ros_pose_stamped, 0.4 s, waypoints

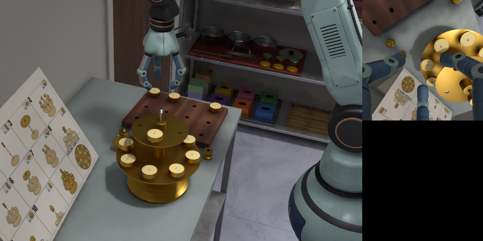R 435 -189 240, 0 1 -100, -20 98 1, 55, tips 0 -35 146, 31 18 147, -30 18 146. Base. Camera 394 942 901, -2 -82 -57, -100 -2 6
pose: {position: {x: 0.4351, y: -0.1894, z: 0.2402}, orientation: {x: 0.099, y: -0.995, z: -0.006, w: 0.001}}
gripper: {position: 0.0548}
thumb: {thumb_x: 0.0000, thumb_y: -0.0354, thumb_z: 0.1464}
index: {index_x: 0.0312, index_y: 0.0176, index_z: 0.1466}
middle: {middle_x: -0.0302, middle_y: 0.0178, middle_z: 0.1464}
base: {forward: 0.0000, left: 0.0000, turn_left: 0.000}

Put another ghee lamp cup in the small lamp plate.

pose: {position: {x: 0.3787, y: -0.2964, z: 0.1833}, orientation: {x: -0.062, y: -0.998, z: 0.001, w: 0.001}}
gripper: {position: 0.0546}
thumb: {thumb_x: 0.0000, thumb_y: -0.0352, thumb_z: 0.1465}
index: {index_x: 0.0312, index_y: 0.0178, index_z: 0.1466}
middle: {middle_x: -0.0301, middle_y: 0.0172, middle_z: 0.1463}
base: {forward: -0.0001, left: 0.0000, turn_left: 0.000}
